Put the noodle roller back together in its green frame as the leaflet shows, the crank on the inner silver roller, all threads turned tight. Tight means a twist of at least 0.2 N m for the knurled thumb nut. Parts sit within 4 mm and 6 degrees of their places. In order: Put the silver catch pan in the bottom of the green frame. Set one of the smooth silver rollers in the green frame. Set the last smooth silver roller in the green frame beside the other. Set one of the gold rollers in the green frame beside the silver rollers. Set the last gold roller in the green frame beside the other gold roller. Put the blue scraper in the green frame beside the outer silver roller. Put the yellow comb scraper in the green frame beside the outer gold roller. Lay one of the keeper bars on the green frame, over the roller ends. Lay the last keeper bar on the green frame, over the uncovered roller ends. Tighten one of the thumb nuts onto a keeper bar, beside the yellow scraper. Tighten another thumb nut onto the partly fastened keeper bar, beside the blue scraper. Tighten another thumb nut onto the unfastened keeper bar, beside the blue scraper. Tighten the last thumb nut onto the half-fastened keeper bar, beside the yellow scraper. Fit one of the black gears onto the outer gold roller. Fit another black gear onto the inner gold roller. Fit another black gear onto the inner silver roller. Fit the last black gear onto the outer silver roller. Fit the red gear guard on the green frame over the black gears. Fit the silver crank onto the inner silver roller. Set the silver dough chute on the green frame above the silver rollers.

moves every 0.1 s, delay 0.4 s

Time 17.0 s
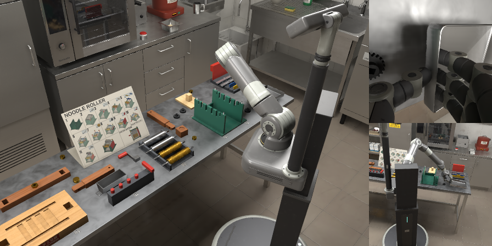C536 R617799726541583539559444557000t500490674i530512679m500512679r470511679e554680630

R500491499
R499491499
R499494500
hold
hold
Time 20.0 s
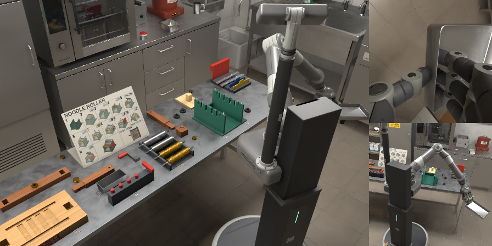C536 R728795686557582503582443505000t500489674i530512679m500511679r470511679e613678654

B500500414
B500500414
B500500415
B500500416
B500500416
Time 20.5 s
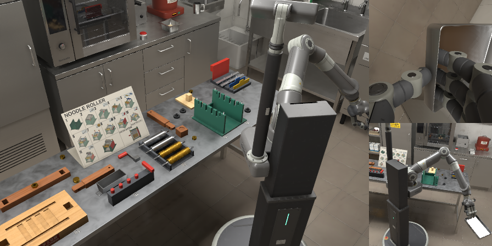C536 R766795640555582483578443476000t500489674i530511679m500511679r470511679e650677649

B500500418
B500500420
B500500422
B500500423
B500500426
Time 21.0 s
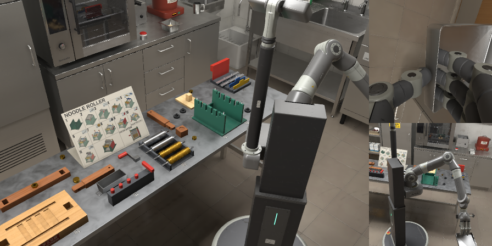C536 R784795594547582468568443454000t500489674i530511679m500511679r470511679e673677638

B500500429
R500499501 B500500433
B500500436
Rt500514494m500482491r500483491 B500500440
B500500444
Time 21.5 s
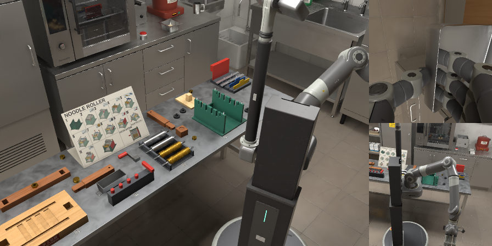C536 R787795540535582455550443435000t500489674i530511679m500511679r470511679e697677614

B500500448
B500500452
R500499501 B500500456
B500500461
B500500466
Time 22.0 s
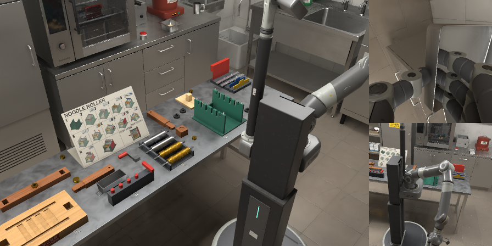C536 R780795506525582449536443426000t500489674i530511679m500511679r470511679e706677599

B500500471
R500499501 B500500476
B500500482
R500499502 B500500487
B500500492
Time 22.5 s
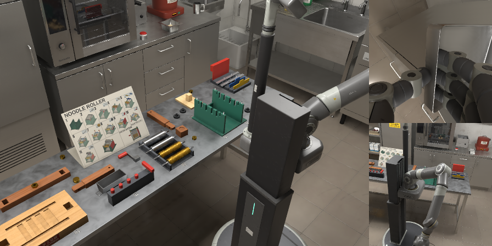C536 R770795481517582445523443421000t500489674i530511679m500511679r470511679e713677582

B499500497
B494500500
B486500500
B477500500
B467500501
